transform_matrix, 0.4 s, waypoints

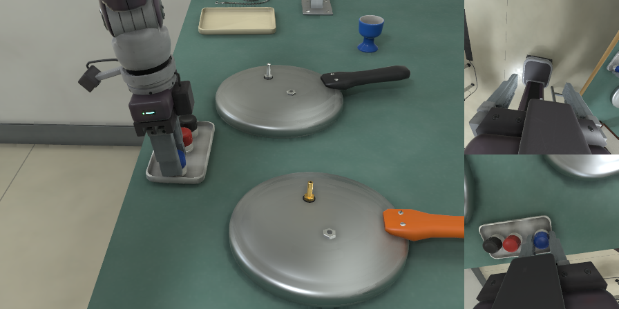R 433 -358 29, -1 -14 -99, -100 6 0, 31. L 414 -1 240, 0 0 -100, 0 -100 0, 94. Camera -185 -445 488, 81 0 -59, -1 -100 -2
right matrix: -0.064 -0.998 -0.007 0.433 -0.989 0.064 -0.135 -0.358 0.135 -0.001 -0.991 0.029; gripper: 0.031
left matrix: 1.000 0.001 -0.002 0.414 0.001 -1.000 0.002 -0.001 -0.002 -0.002 -1.000 0.240; gripper: 0.094

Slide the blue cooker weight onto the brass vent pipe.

right matrix: 0.056 -0.998 0.010 0.429 -0.988 -0.057 -0.143 -0.365 0.143 -0.001 -0.990 0.087; gripper: 0.000
left matrix: 1.000 0.001 -0.001 0.414 0.001 -1.000 0.001 -0.001 -0.001 -0.001 -1.000 0.240
